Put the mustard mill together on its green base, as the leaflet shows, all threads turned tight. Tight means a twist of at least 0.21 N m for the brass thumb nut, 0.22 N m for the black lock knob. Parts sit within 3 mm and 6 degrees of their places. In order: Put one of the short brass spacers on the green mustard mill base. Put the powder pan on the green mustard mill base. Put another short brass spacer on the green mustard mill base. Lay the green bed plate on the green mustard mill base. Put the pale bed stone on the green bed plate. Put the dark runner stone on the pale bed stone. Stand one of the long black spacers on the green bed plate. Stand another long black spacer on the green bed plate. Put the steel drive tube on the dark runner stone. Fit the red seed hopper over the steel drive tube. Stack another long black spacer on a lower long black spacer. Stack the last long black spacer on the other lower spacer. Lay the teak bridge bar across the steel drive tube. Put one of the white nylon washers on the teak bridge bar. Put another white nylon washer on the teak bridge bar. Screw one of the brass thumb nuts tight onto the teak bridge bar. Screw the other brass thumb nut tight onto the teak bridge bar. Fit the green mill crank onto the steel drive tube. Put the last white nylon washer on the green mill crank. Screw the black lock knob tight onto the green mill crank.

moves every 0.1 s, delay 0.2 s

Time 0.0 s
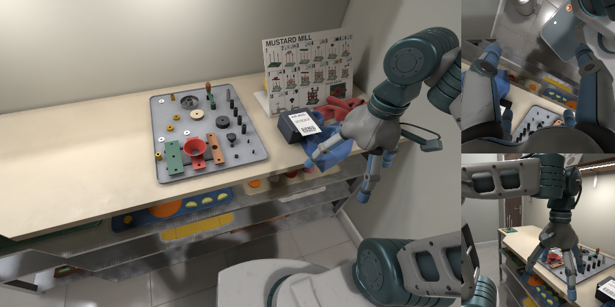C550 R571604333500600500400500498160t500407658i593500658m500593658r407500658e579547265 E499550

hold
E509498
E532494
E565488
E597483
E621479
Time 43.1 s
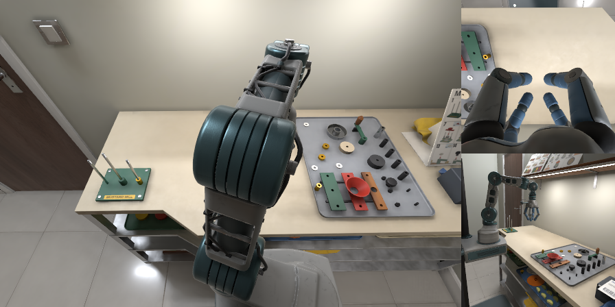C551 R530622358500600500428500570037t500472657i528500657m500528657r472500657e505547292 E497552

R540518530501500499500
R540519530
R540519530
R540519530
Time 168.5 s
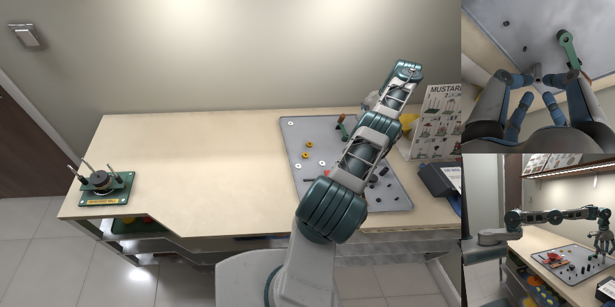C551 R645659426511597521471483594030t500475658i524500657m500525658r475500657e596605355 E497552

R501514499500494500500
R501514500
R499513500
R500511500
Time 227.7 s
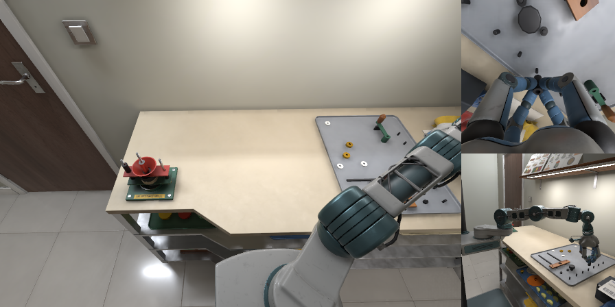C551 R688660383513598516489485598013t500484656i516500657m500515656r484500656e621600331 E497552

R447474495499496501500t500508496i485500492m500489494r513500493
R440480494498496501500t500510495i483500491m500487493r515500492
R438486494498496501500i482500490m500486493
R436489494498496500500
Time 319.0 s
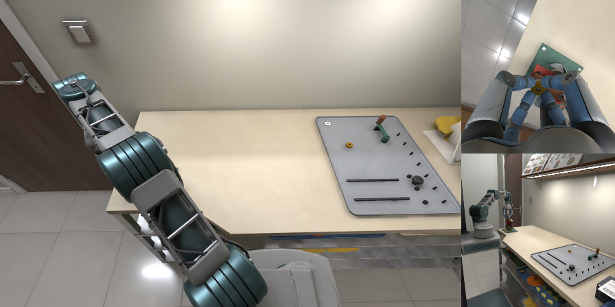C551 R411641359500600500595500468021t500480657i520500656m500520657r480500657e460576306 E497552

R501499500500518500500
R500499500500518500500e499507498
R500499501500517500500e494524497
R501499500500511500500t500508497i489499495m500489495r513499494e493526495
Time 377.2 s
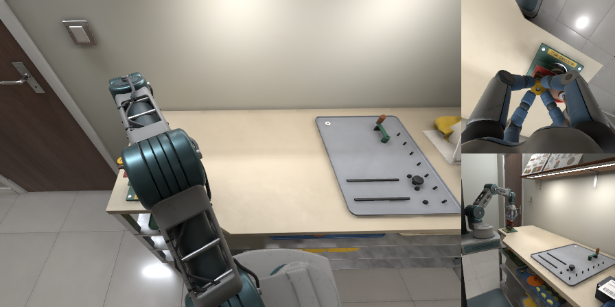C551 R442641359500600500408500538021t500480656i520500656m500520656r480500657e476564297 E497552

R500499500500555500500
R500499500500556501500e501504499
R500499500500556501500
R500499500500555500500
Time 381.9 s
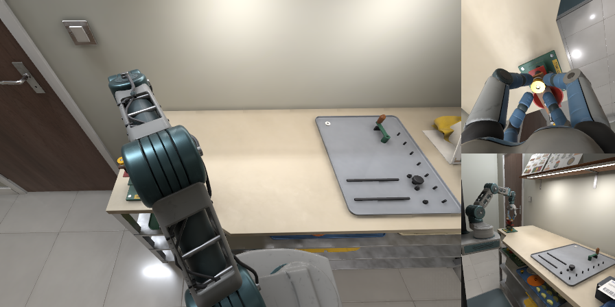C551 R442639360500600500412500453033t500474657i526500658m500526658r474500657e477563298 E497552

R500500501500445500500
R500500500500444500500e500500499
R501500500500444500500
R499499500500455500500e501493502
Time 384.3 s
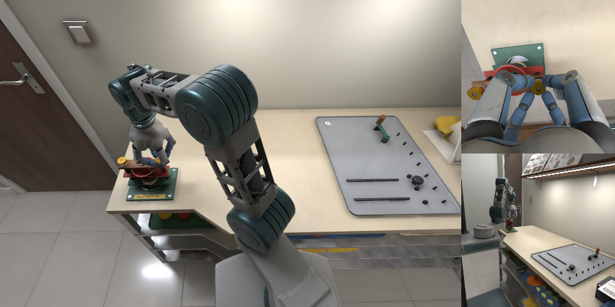C551 R442641359500600500559500419025t500478658i522500658m500523658r477500657e495552317 E497552

R500500500500556500500t500510495i484500492m500484492r514500493
R500500500500555500500
R500499500500555499500
R500499500500556499500
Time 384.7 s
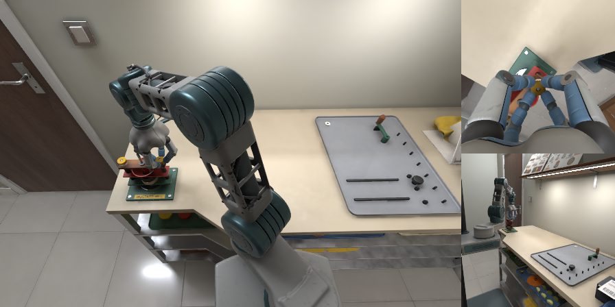C551 R442641359500600500481500402022t500480656i520500657m500521657r479500656e493552315 E497552

R500499500500556500500
R500499500500556500500
R500499500500556500500
R500499500500556500500
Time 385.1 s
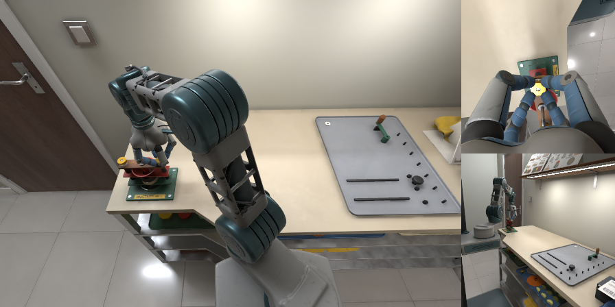C551 R442641359500600500415500448022t500480656i520500657m500521657r479500656e491551313 E497552

R500499500500555500500
R500499501500556500500t500507497i488500494m500488494r510500495
R500499501500556500500t500506498i490500496m500490495r508500497e492501492
R500499501500556500500t500507497i489500495m500488494r510500496
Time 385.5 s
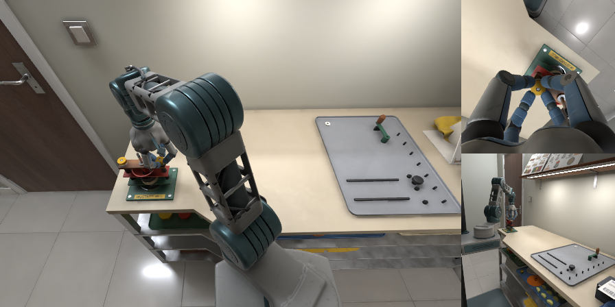C551 R442641359500600500404500528022t500480656i520500657m500521657r479500656e489552311 E497552

R500500500500556500500t500508496i486500493m500486493r511500495
R500500500500556500500t500509496i486500493m500486493r513500494
R500500500500557500500t500507497i489500495m500489495r510500495
R501500500500557499500t500508496i487500494m500487494r512500494
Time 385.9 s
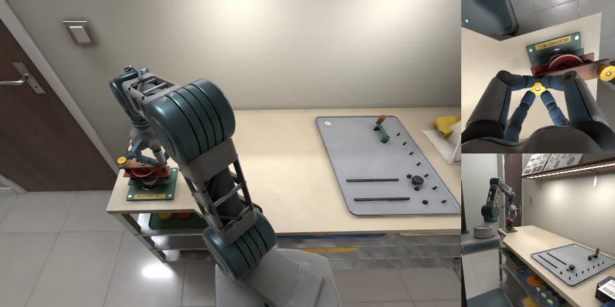C551 R442641359500600500455500590021t500480657i520500657m500520656r480500656e486552308 E497552

R501500500500556500500t500509496
R501500500500557500500i486500493m500486493
R501500499500557500500r514500493
R500500500500557500500
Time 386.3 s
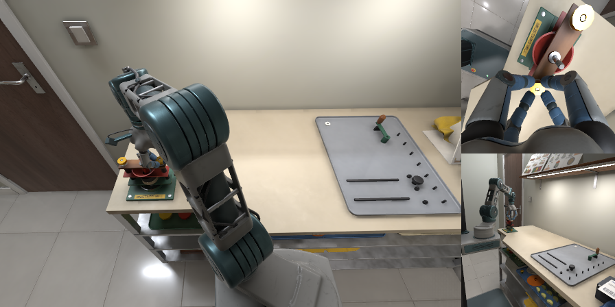C551 R442641360500600500536500593022t500479657i520500657m500520657r478500657e484553306 E497552

R501500500500556500500t500508496i488499494m500488494r511499495
R501500500500557500500i486499493m500486493r513499494
R500500499500557500500i487499493
R500500500500556500500t500509496i487499494r513499494
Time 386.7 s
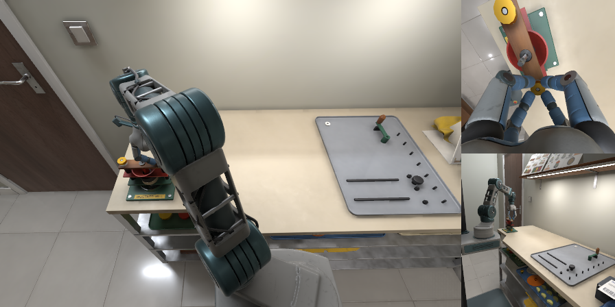C551 R442641360500600500593500536022t500479657i520500657m500521657r478500657e483553305 E497552

R500500500500556499500i487499494r512499494
R500500500500553499500
R499500499501534500500i488499494r515499493
hold
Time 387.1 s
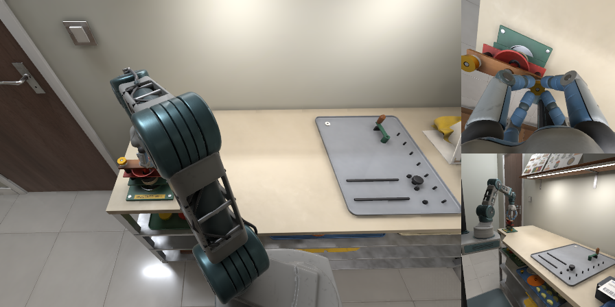C551 R442641360500600500589500455022t500479657i519500656m500520656r478500657e481554304 E497552

R500500500500502500500t500507497i489499494m500488494r511499495
Rt500508496i487499493m500486493r512499494
R500499500t500506497i490499495m500489495r509499495
R500496500t500502500i497500499m500496499r503500499
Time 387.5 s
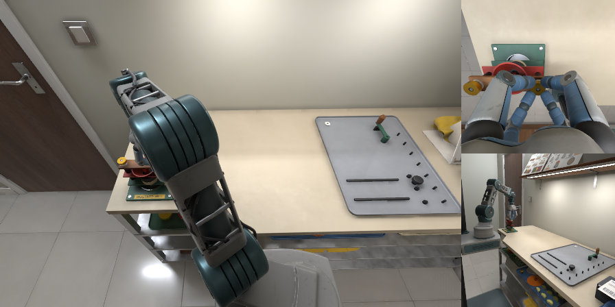C551 R442641360500600500573500431021t500480656i519500656m500520656r480500656e481554303 E497552

R500494500500497500500t500499500i501500500m500501500r499500500e499501496
R500494500500478500500t500497500i503500500m500503500r497500500
R500497499500457500500i503500500
R501500501500447500500t500497500i504500500
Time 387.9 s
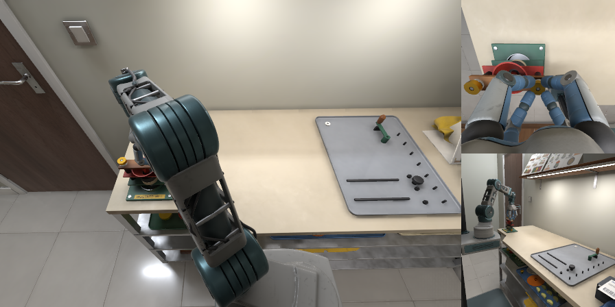C551 R442640359500600500574500433023t500480657i520500657m500522657r478500656e481555302 E497552

R501500500500444500500t500497501i503500501m500503501r498500501
R500500499500444500500i503500501r498500501
R500500500499444500500t500498501r498500501
R500500501499444500500
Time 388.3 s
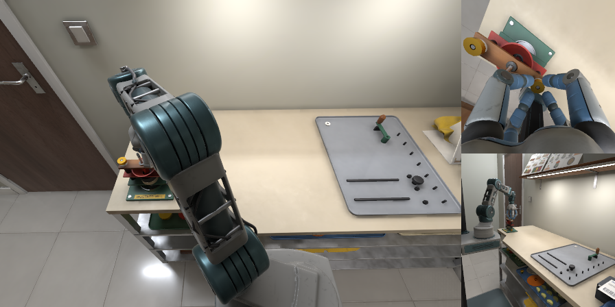C551 R442639360500600500600500499029t500476657i524500657m500524657r476500656e482554303 E497552

R500500500500445500500t500499500i501500500m500501500
R500500499500445500500r499500500
R500500500500444500500
R501500501499444500500e503499503
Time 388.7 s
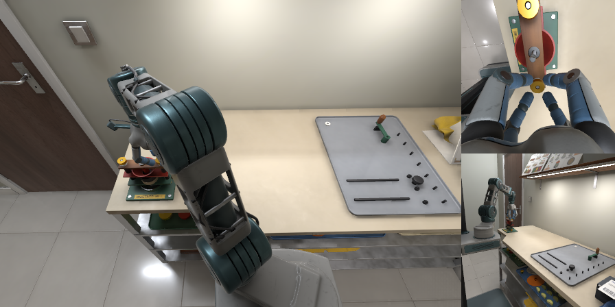C551 R442639360500600500568500573032t500474657i526500657m500526658r475500657e484553305 E497552

R501500500499448500500
R500500499500468500500
R500500500500489500500
hold
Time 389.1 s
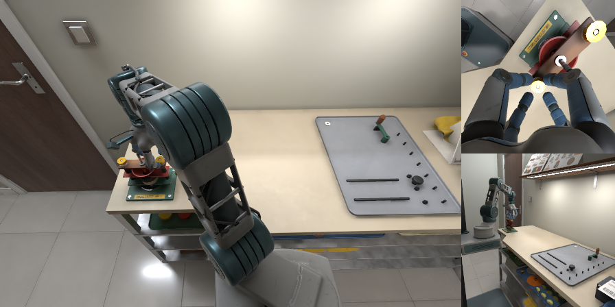C551 R442640359500600500494500600033t500474657i526500657m500526658r474500657e485552307 E497552

hold
R500503500t500505500i495500500m500495500r504500500
R500505500500504500500
R500504500500523500500t500505500i495500500m500495500r504500500
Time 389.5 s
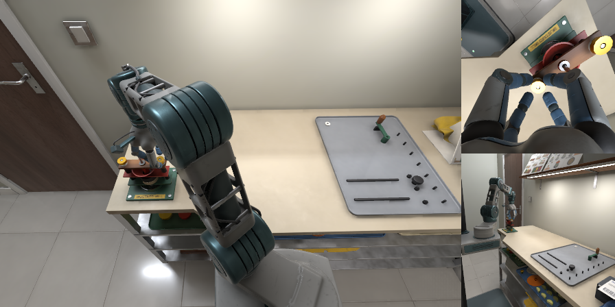C551 R442640359500600500484500599033t500474657i526500657m500526658r474500657e485552307 E497552

R501501500500544500500t500504500i496500500m500496500r504500500
R500500501500554500500t500502499i497500499m500496498r503500499
R500501501500556500500t500507496i487500494m500487494r511500495
R501501500500556500500t500513492i479500488m500479488r519500489
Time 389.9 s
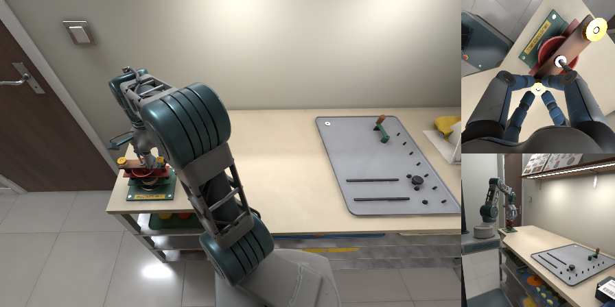C551 R441641359500600500517500599024t500479658i522500658m500522658r478500657e484552307 E497552

R500500500501556500500t500514493i479500488m500478488r521500489
R501499500501556500500t500511495i483500491m500482491r516500492
R501499500500556500500t500512494i481500489m500480489r519500490
R500499500500557500500t500513493i479500488m500479488r520500489
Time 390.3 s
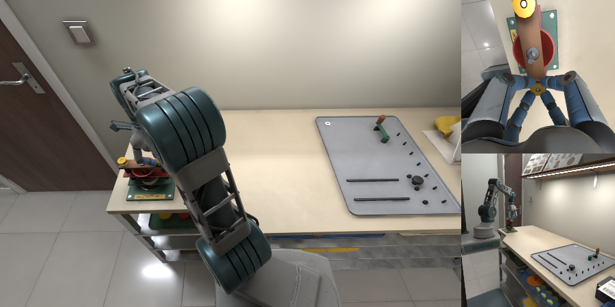C551 R441641359500600500584500554021t500480656i519500657m500520657r480500656e483553305 E497552

R500500499500558500500t500514493i480500489
R500499499500557500500t500512494i483500491m500482490r519500490
R500499500500553500500t500510496i485500492m500484492r516500492
R500500500500534500500t500511495i481500490m500481490r518500491
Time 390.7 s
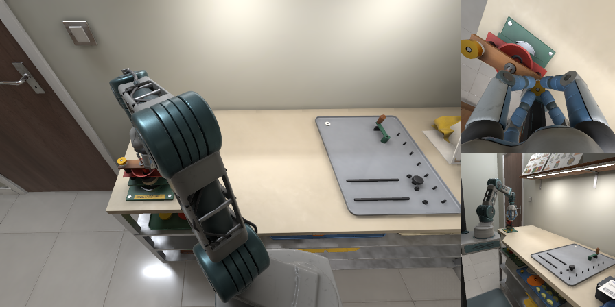C551 R442641360500600500597500474020t500480656i519500656m500520656r480500656e482554304 E497552

R500500499500513500500t500513494i480500489m500478488r522500488e497503496
Rt500512495i482500491m500480490r519500490
Rt500513494i480500489m500478488r521500489
hold
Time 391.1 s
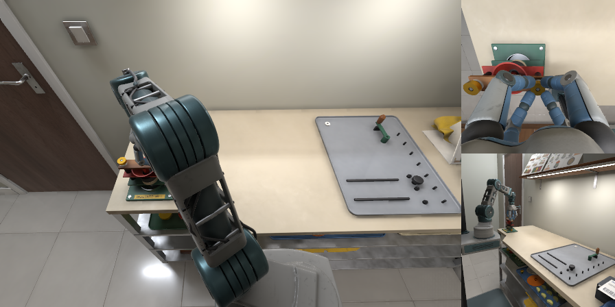C551 R442641359500600500572500431021t500480656i519500656m500520657r479500656e481555303 E497552

R500499500t500510495i484500492m500483492r516500492
R500497500t500503499i495500498m500494498r505500498
R500494500500497500500t500499500i501500500m500501500r499500500
R500494500500477500500t500497500i503500500m500503500r497500500
R500496500500456500500t500497499
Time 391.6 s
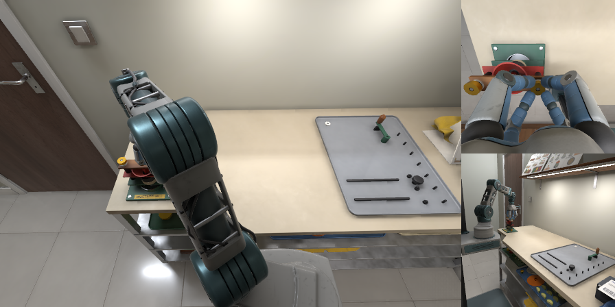C551 R442641359500600500573500431023t500480657i521500657m500521657r479500657e481555302 E497552

R500500500500446500500t500497500i503500500m500503500
R500500500500445500500t500497501i503500500r498500500
R501500500500445500500m500502500
R501500500500444500500t500498501i502500501r498500501
